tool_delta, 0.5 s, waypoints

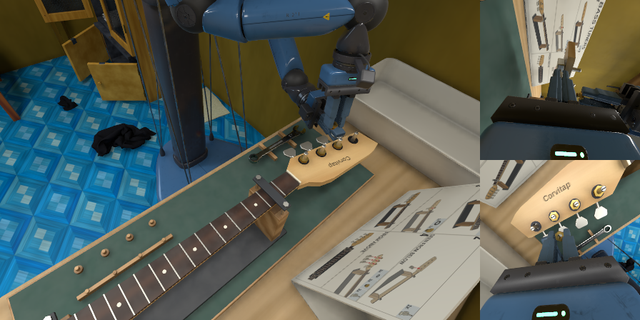R 237 413 451, 4 97 -23, -99 0 -17, 16. L 272 481 477, 37 0 -93, 1 -100 0, 4. Base. Camera 605, 4 78 62, 100 -6 0

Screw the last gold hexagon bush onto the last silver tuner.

R520445477501500500484 L500500500500500500496 B500500500
